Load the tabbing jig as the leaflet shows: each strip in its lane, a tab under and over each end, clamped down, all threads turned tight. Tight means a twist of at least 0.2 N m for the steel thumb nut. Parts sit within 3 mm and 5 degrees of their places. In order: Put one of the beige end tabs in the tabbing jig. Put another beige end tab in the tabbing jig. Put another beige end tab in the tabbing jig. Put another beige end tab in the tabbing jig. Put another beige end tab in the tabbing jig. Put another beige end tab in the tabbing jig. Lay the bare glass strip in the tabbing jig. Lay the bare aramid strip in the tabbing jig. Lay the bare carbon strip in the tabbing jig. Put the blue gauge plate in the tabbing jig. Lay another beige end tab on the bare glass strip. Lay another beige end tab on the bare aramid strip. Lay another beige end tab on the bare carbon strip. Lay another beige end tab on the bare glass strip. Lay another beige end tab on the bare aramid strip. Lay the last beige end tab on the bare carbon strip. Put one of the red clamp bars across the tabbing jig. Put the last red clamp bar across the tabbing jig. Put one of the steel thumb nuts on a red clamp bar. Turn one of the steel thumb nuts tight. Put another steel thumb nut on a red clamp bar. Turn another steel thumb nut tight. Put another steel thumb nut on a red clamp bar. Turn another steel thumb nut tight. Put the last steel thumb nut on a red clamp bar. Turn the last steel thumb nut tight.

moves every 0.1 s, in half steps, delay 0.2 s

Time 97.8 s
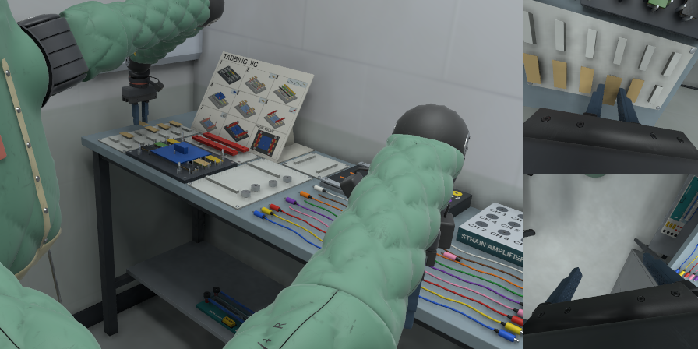C523 R552612409500600500519500598110e489573300 L408657714500600500431500427024e468542618

L578490431e570466448
L578496429e568470446
L578496429e564468444
L580496429
L578496429
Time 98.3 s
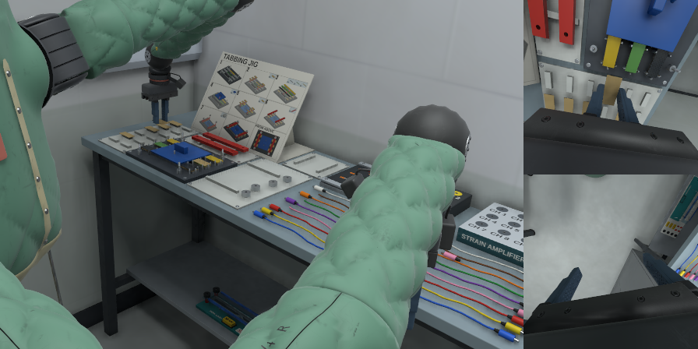C523 R553612409500600500519500598110e489573300 L429653696500600500431500427024e486530604

L580496427
L578496429e556482438
L580498429e552478436
L578498429e552480432
L576500431e550490434
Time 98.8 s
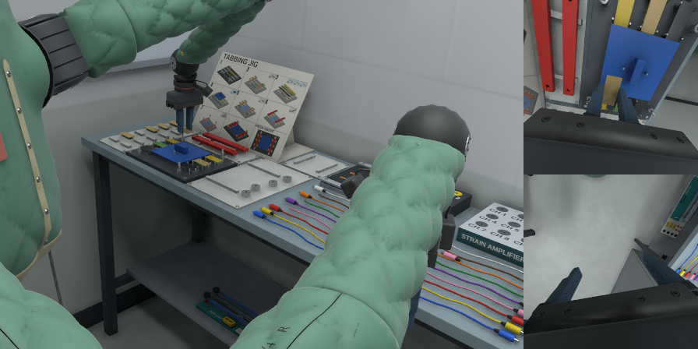C523 R553612409500600500519500598110e489573300 L451653677500600500431500427024e502522587

L574512434e546496438
L562524444
L537532465
L514534486
L500520498
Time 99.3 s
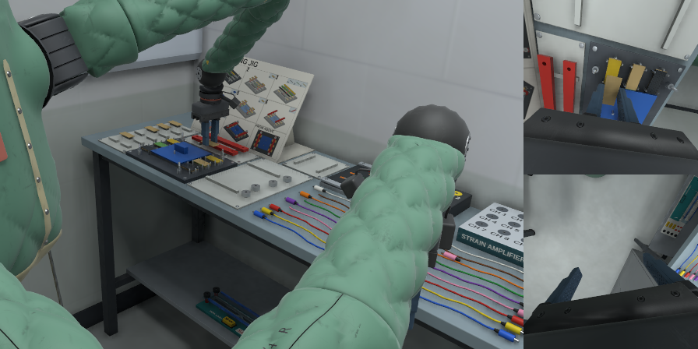C523 R553612409500600500519500598110e489573300 L471657660500600500431500427024e511521574

hold
hold
hold
L498496498
hold
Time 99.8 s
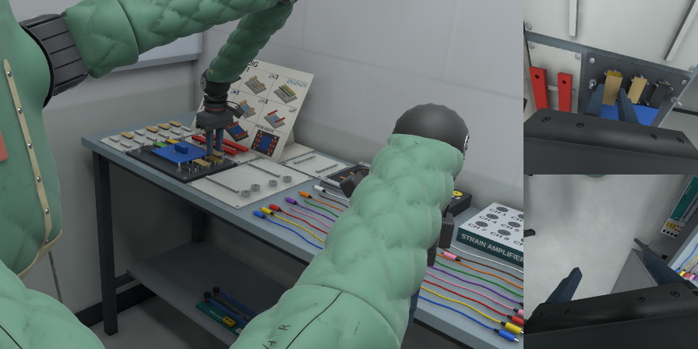C523 R552612409500600500519500598110e489573300 L472661659500600500431500427024e511522575

L498504500
L498512500
L496516500
L496514498
L498510496
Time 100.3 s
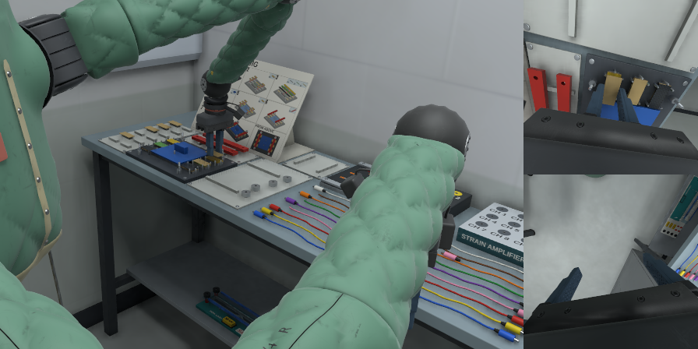C523 R553612409500600500519500598110e489573300 L472663660500600500431500427024e511524576

L500504496
L500500496
hold
L498498498500500500510
L498498498500500500507
